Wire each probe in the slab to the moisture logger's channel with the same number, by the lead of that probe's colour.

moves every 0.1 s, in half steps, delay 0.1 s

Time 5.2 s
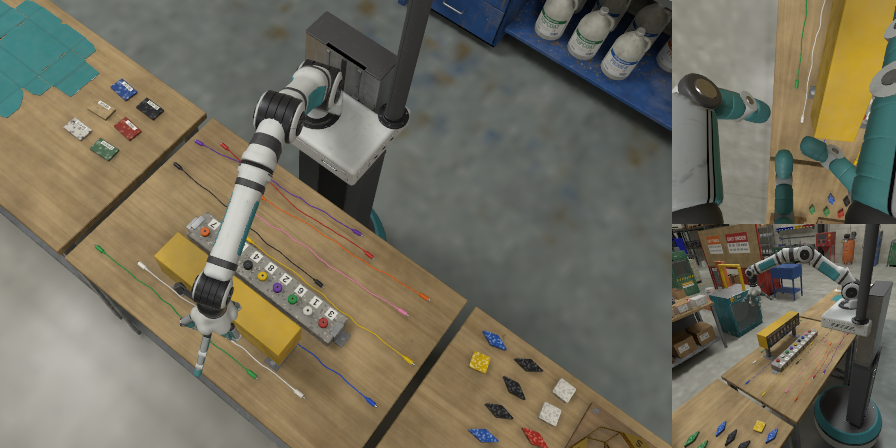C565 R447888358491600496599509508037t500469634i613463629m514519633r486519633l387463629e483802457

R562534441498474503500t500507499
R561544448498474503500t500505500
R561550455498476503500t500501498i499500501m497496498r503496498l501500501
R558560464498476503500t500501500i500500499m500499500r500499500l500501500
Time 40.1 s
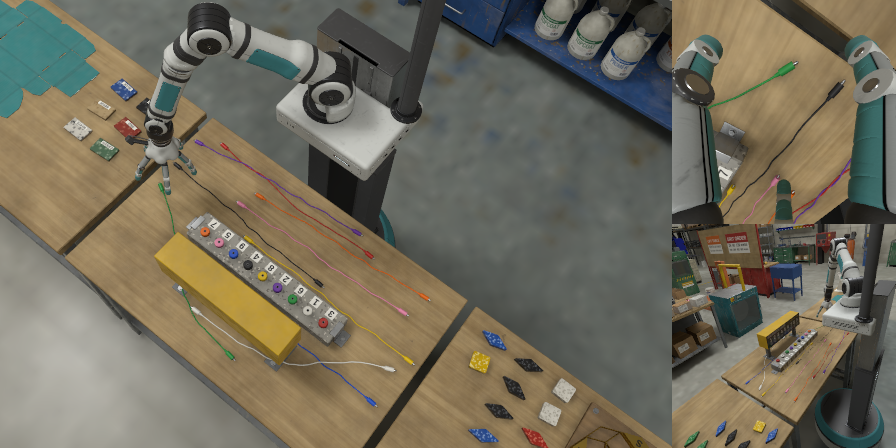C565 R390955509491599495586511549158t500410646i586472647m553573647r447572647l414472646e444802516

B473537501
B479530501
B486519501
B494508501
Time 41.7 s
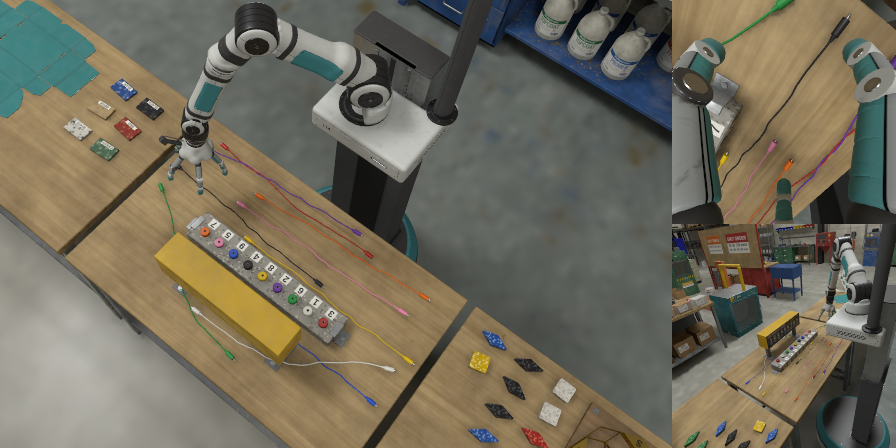C565 R413950507489599495585512550156t500414647i582473647m550569647r449570647l419474647e469798515

R577482436509454501500t500508500i490503500m494492500r506492500l510503500
R578494434509452501500t500506500i490503500m494492500r506491500l510503500
R581502434507454500500t500505500i490503500m494491500r506491500l510503500
R582504435505458499500t500506500i490504500m494491500r506491500l510503500
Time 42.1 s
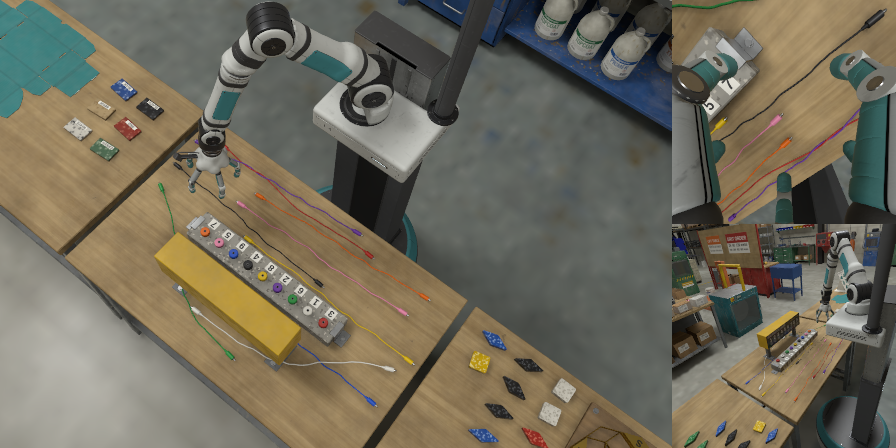C565 R427945495489599498566509574131t500426647i569477647m543559647r457560647l431478647e476790506

R582506435503462499500t500507500i489504500m494491500r506491500l511504500
R582508435500466500500t500507500i489504500m493491500r507491500l511504500
R582508435497470501500t500508500i489503500m493491500r507491500l511504500
R582508435497472501500t500508500i489503500m493491500r507491500l511504500
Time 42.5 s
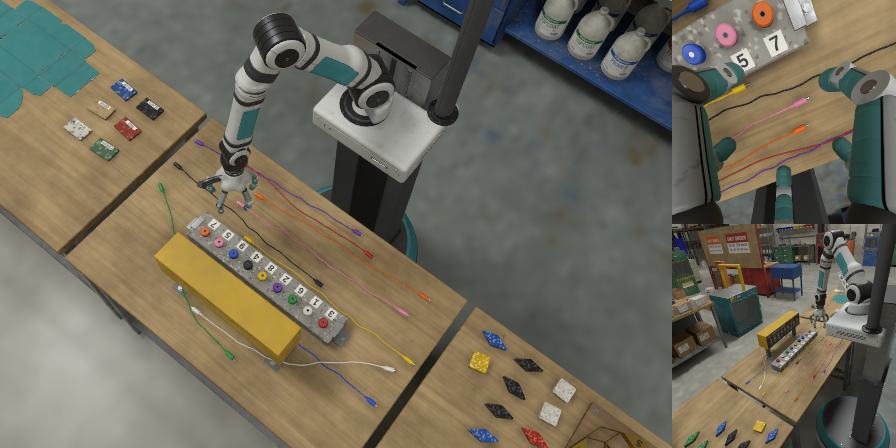C565 R445947481489599498542507590109t500434647i557482647m535549647r464549647l444482647e482788496

R582510435497472501500t500509500i489503500m493491500r507491500l511504500
R583512433497470501500t500508500i489504500m493490500r507490500l511504500
R582512435495470501500t500509500i489504500m493490500r507490500l511503500
R582512435494468503500t500510500i489504500m493490500r507490500l512503500
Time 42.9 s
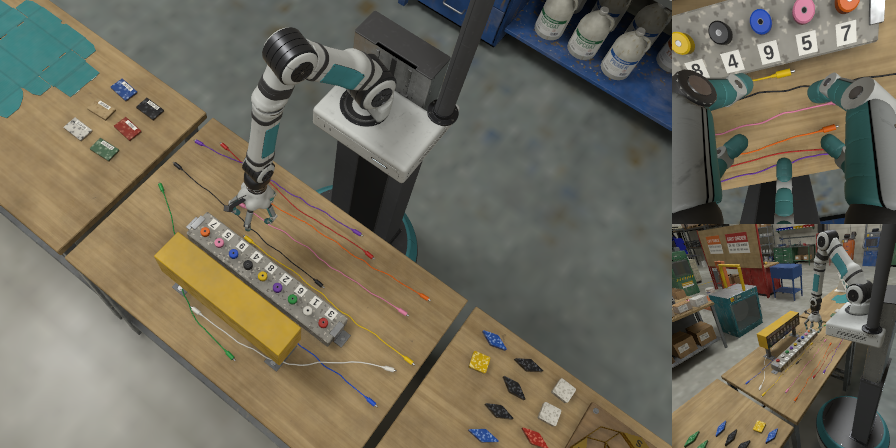C565 R461949467490599494521508597084t500444647i544485647m527538647r473538647l456486647e489788485

R585514434495468504500t500511500i489504500m493490500r507490500l512503500
R587516435494468503500t500511500i489504500m493490500r507490500l511504500
R584514436493466505500t500511500i488504500m493490500r507490500l511504500
R580512435491464504500t500511500i494502500m496495500r504495500l505502500
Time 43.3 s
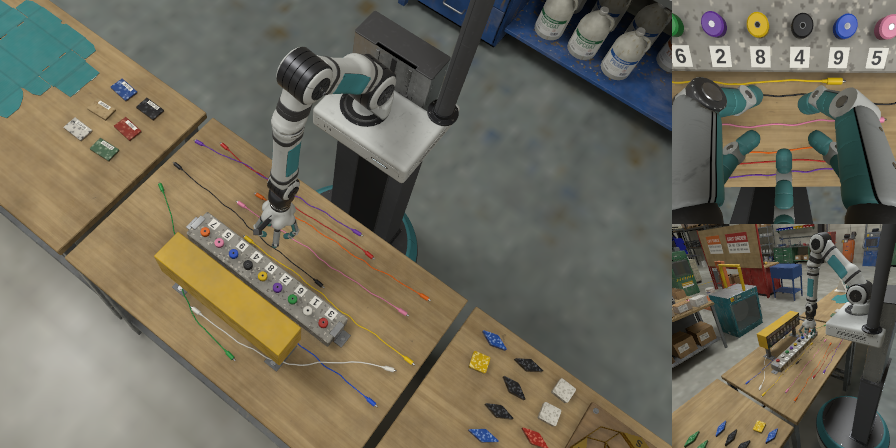C565 R479951452489599488498512599056t500457647i531490647m519526647r481526647l470490647e497789474

R575512440491460504500t500511499i494502499m496495499r504495499l505502499
R570512444489454503500t500511499i496501499r503496499l504501499
R564510450489452503500t500508500i498500499m499499499r501498499l501500500
R560508454489452503500t500502499i494502498m496495498r504495498l506502498
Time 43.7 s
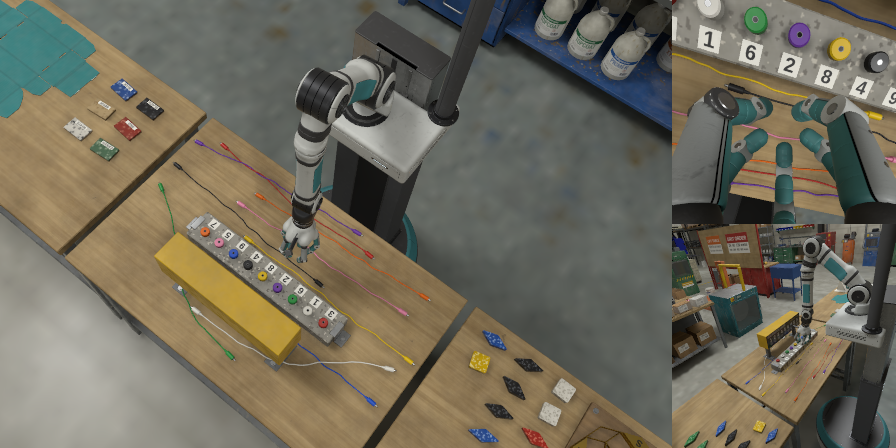C565 R495954438491597479468517593035t500471646i523493647m514519647r486519647l477493646e507792463

R556510456489452503500t500500501i499500500m499499500r500499500l501500500
R554510455489450503500t500502501
R554510455490452501500t500504501i501500501m501501501r499501501l499500501
R556510456488452500500t500502499i498501499m499498499r501498499l502501499
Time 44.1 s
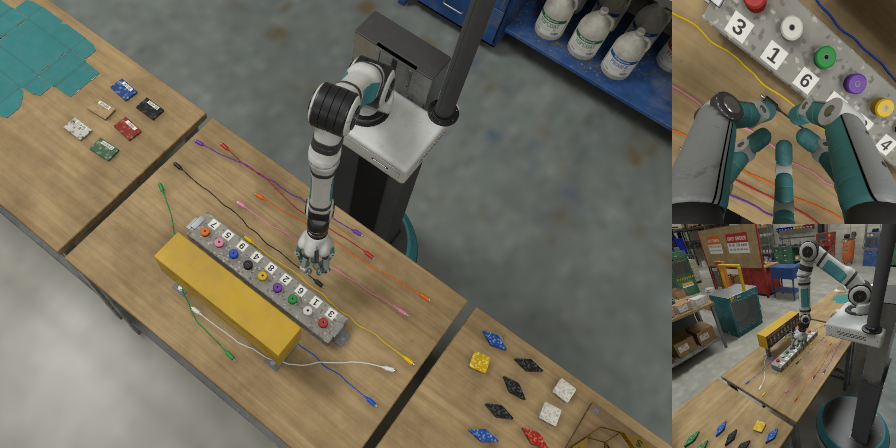C565 R507956427497595470437522575030t500474647i521493646m512517646r487517646l479493646e513795457

R558508453486452501500t500505497i493502497m496494497r505494497l507503497
R560510454486452501500t500501499i500500501m501500500r500501500l500500501
R561510452486454501500t500500501i502499501m502502501
R562512450484454500500
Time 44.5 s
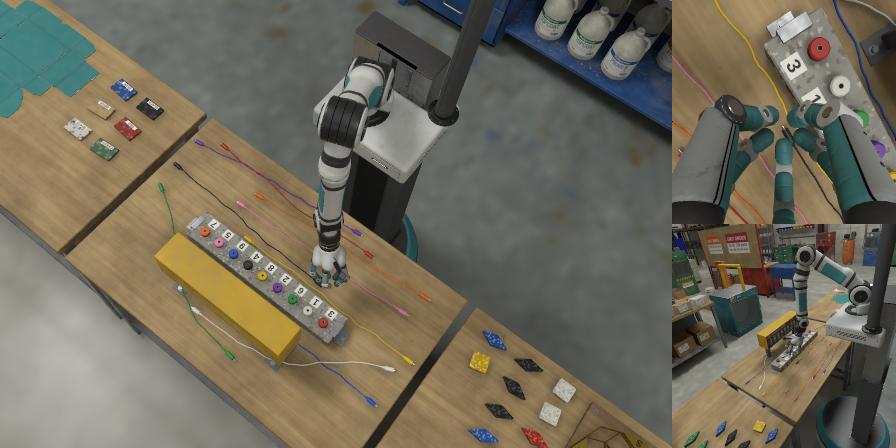C565 R520959417508592463415526546022t500479645i517494645m510514645r490514645l483495645e518800452

R564512447482452499500t500500501m501502501l498499500
R564512447482452499500
R565512445482454499500
R567514444480456498500
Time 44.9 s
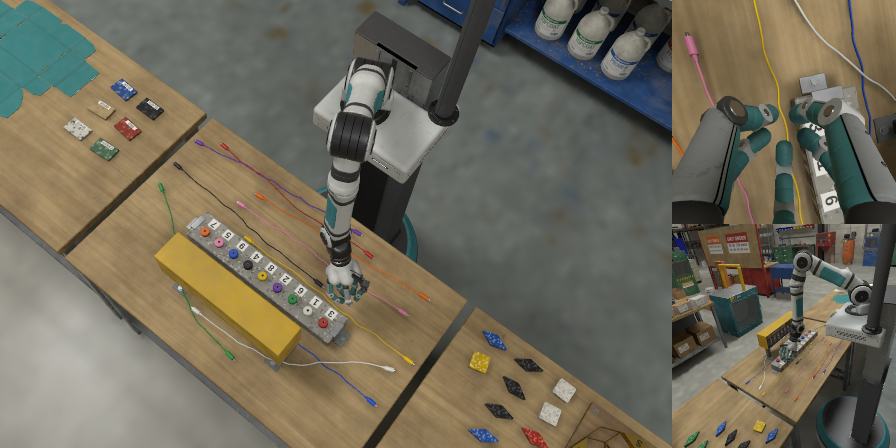C565 R534962405522588457405529511028t500478647i521493646m513517646r487518646l479493646e523806446

R568516443480456498500
R569516441480454498500
R573518439478456499500
R575522440478458499500
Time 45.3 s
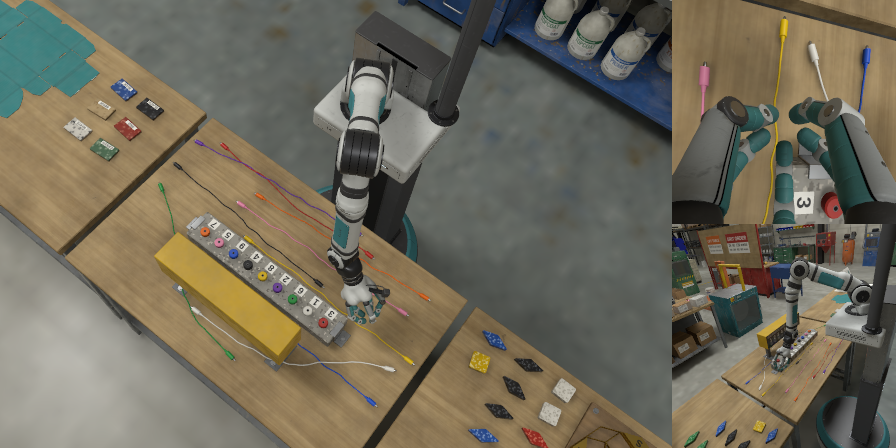C565 R549965392538581456408529475028t500478647i521493646m513518646r487518646l479493646e528814441

R575526440478458499500
R569530441478462499500
R551534456485474498500
R533534475491486499500
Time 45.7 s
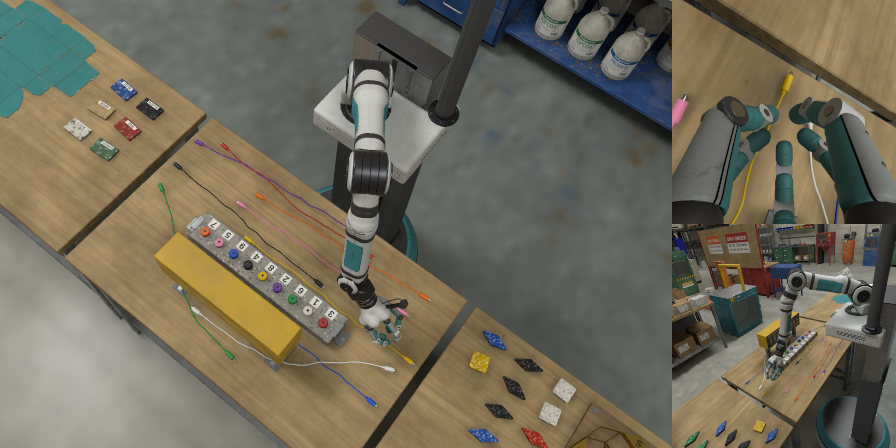C565 R566971378552574457420523444028t500478647i521493646m513518646r487518646l479493646e535827436

R516528489496494500500
R507520495
R503514499498498499500
R502510501
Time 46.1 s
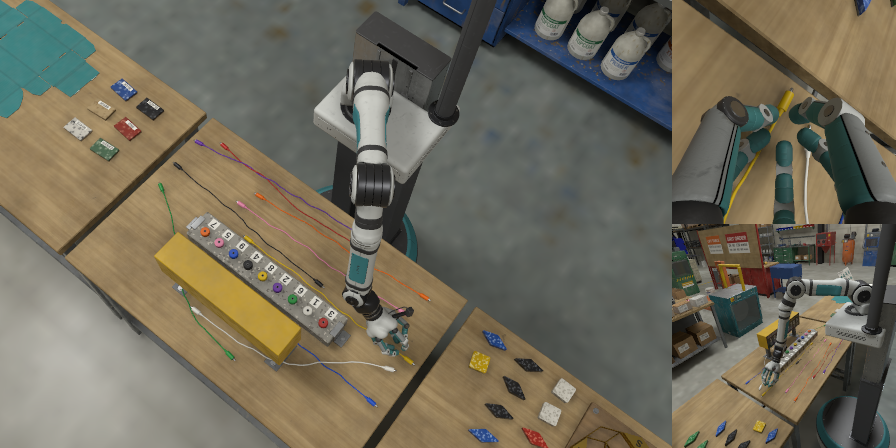C565 R571978374555572458424521438028t500478647i521493646m513518646r487518646l479493646e537835434

R500504500
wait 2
R500498504
R501498503
R510504494
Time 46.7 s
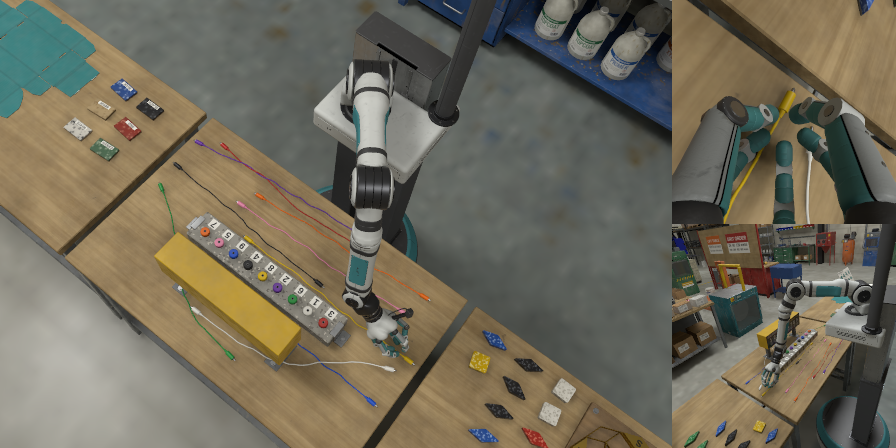C565 R571979374555572458425521437028t500478647i521493646m513518646r487518646l479493646e537837433

R521510484
R525514482
R523512481
R517516487
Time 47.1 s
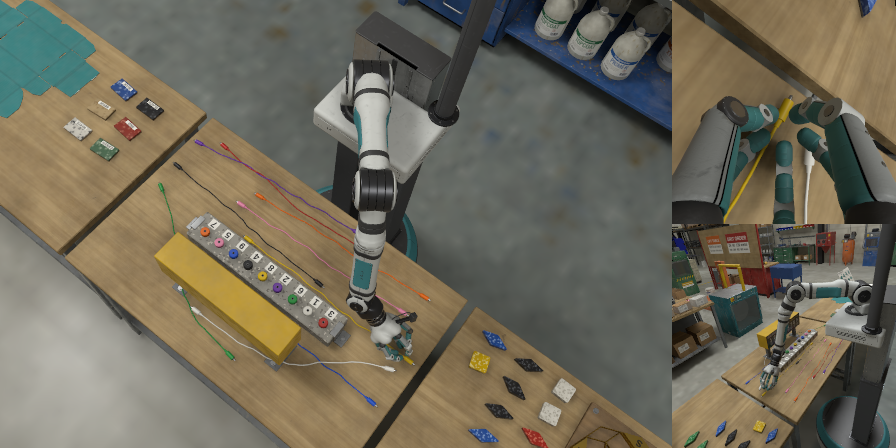C565 R574981371555572458425521437028t500478647i521493646m513518646r487518646l479493646e539840433

R511518493500500500500
hold
R502502501
hold
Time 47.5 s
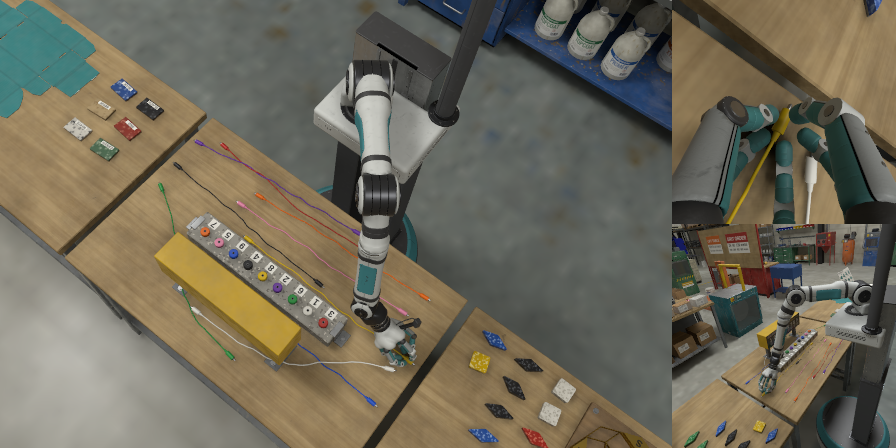C565 R577985369555572458425522437028t500478647i521493646m513518646r487518646l479493646e541845432

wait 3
R498496503
R497496505
hold
R498498503
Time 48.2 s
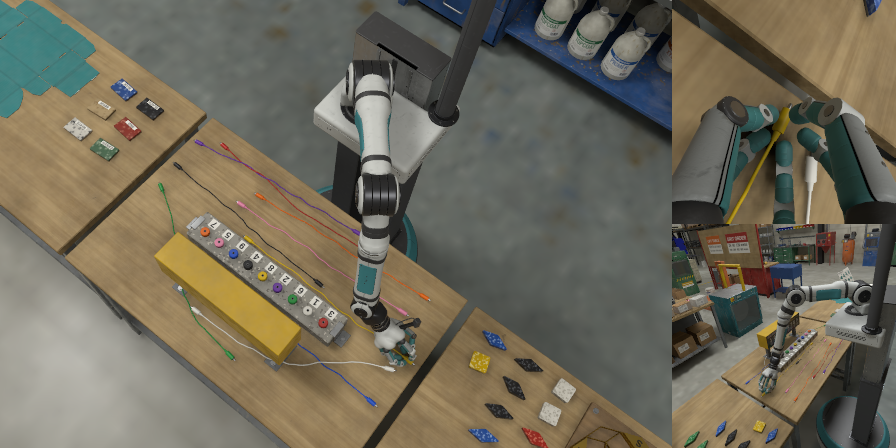C565 R577985369555572458425521437028t500478647i521493646m513518646r487518646l479493646e541845432

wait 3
R499502502
hold
R501504503
R501502503
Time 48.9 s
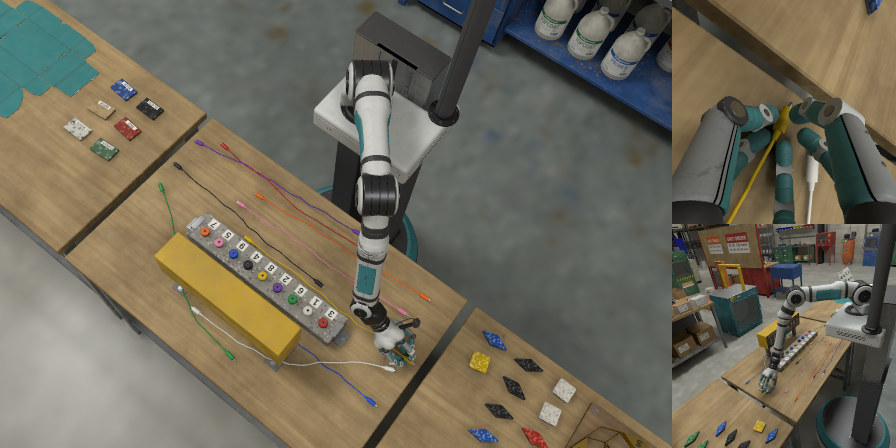C565 R577986369555572458425521437028t500478647i521493646m513518646r487518646l479493646e541845432

R500502504
R498502503
Rr499500501l499500501
R501502503
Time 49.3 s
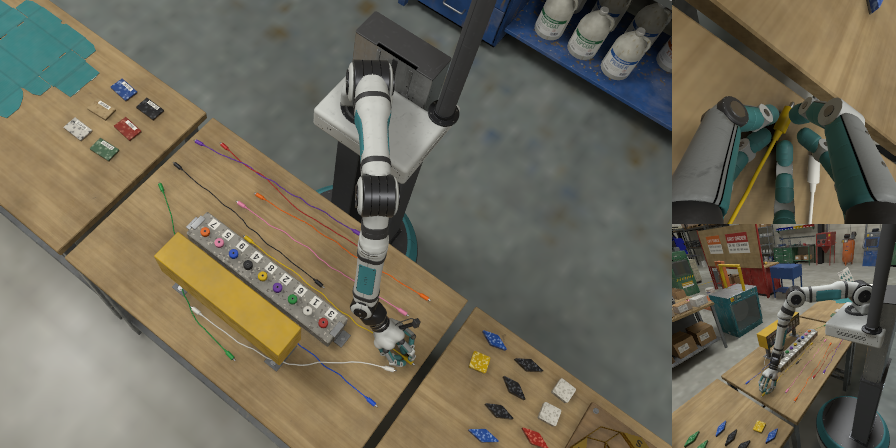C565 R577986369555572458425521437027t500478647i521493646m513518646r488517646l480493646e541846432

R501504503
Rr497501501
R501498503r496502502l496501502
hold
Rr496502502l495501502
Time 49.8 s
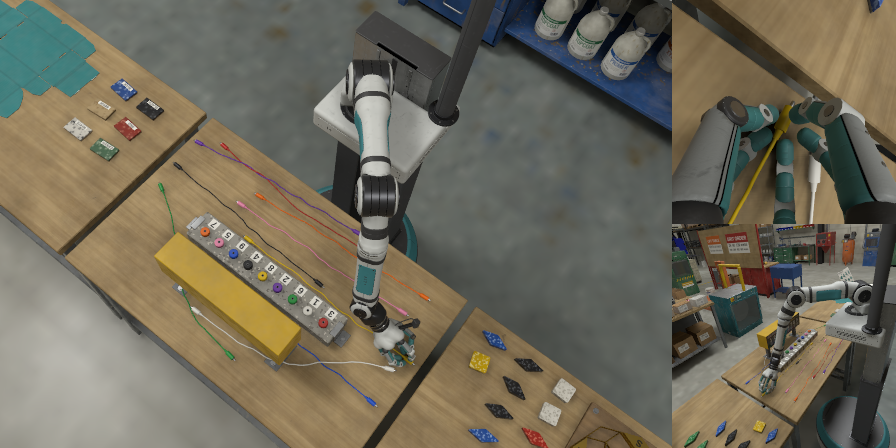C565 R577986369555572458425521437027t500478647i521493646m513518646r489517646l481493646e541846432

Rr496502502l496501502
Rl496501502
Rr496503502l495501502
Rt500501500r498500501l499502501
R501504503500498500500t500505500i496501500m498497500r502497500l504502500
R501508503t500505500m497496500r503496500l505502500
R500508504t500505500i496502500r502496500l505502500
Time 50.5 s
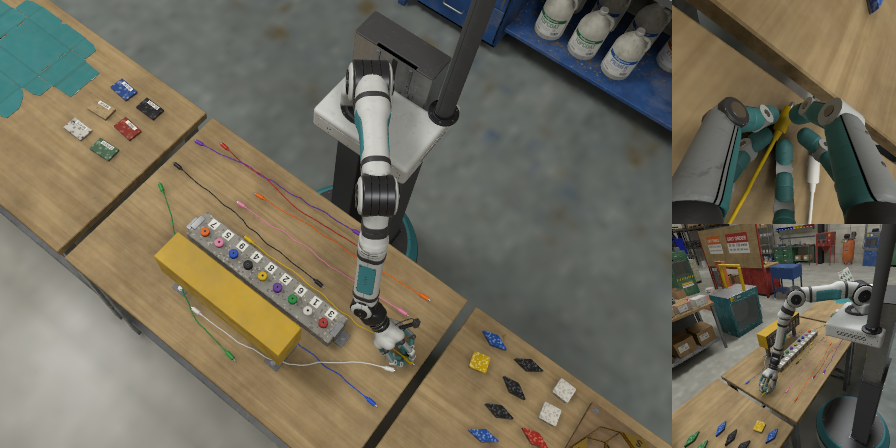C565 R577986369556572459425521437025t500480647i520493646m513517647r489516646l482494647e541846432

Rt500504500i495502500m497496500r501497501
R500504504t500502499i498501499m499498499r499499500l500501500
Rt500505497i493502496m496494496r502494497l505503497
Rt500508496i490503494m493491494r504491495l509505495
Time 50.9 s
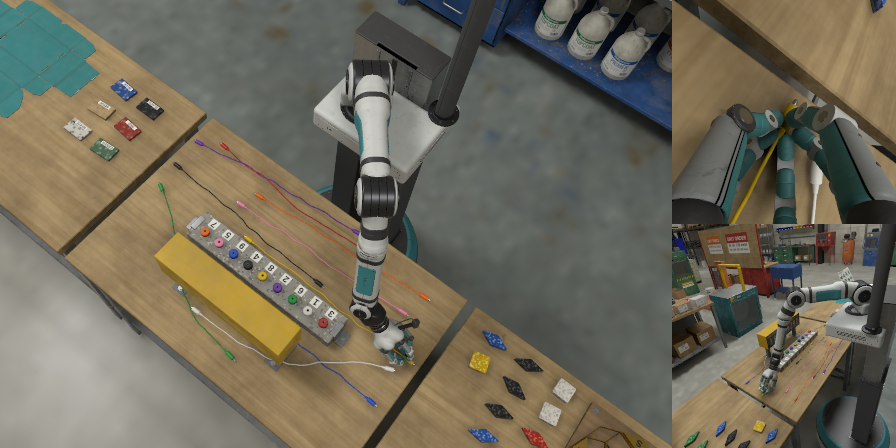C565 R577988369556572459426521437014t500485647i515495646m509513647r494512646l488494646e541847432

R501502503l509505495
hold
Ri495502498
R499492502
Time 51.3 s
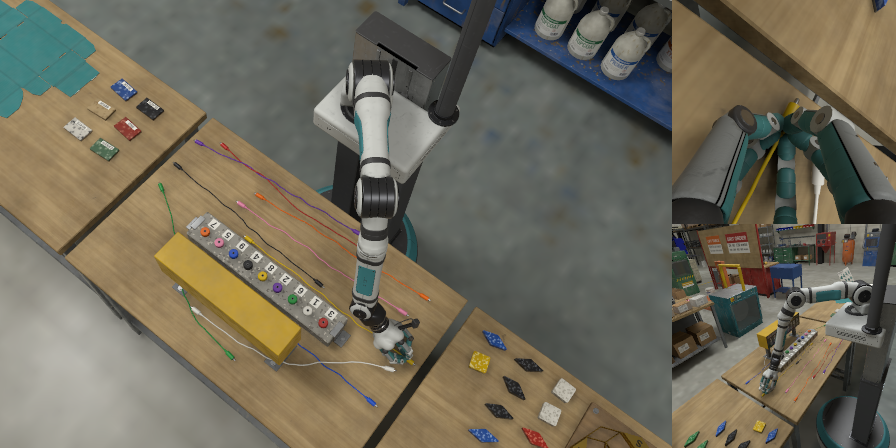C565 R577988369556572459426521437007t500488645i510496643m507509644r496511645l490495645e541848432

R499482502t500504498i497501499m497497498r501493497l505504497
R499474502t500505498i496502498m496496497r502492496l507504496
R501470503t500505497i495502497m496495496r503491495l508505495
R500468504
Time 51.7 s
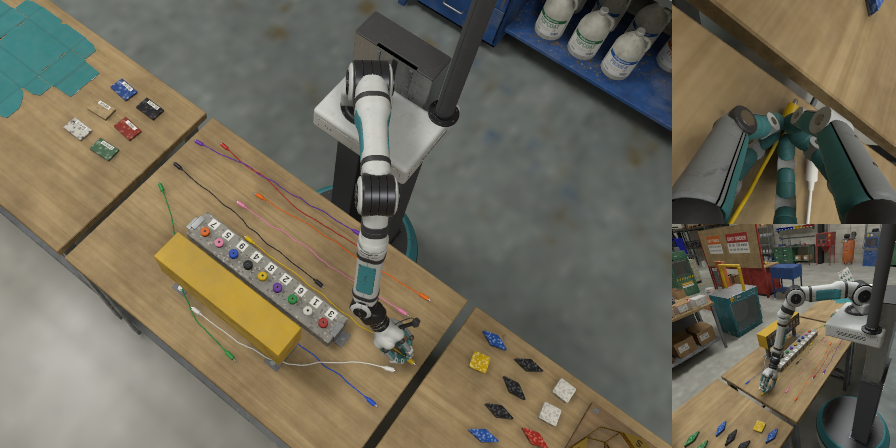C565 R577985369556572459425521437008t500488646i510496644m507509644r495511645l490495645e541845432

R501466503t500505497m495495497
R499470502
R499476502
R501484503
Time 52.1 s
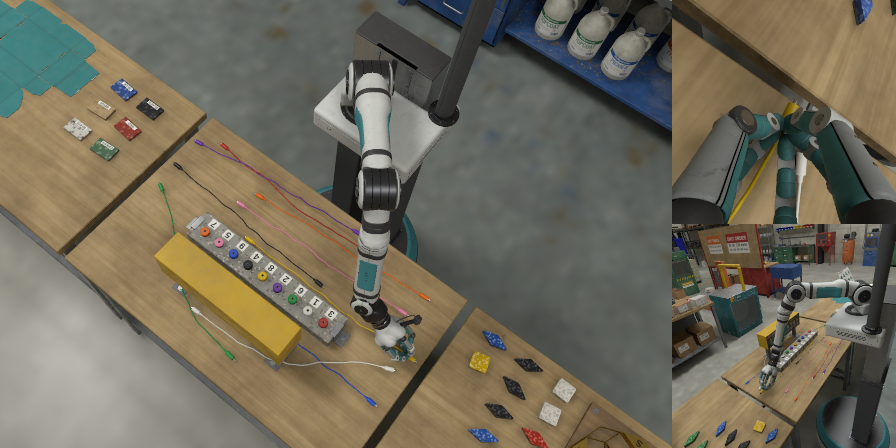C565 R577979369556572459425521437007t500488645i510496644m507509644r495511645l490495645e541839433

R501492503
hold
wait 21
R498492503
R499466502498498499500
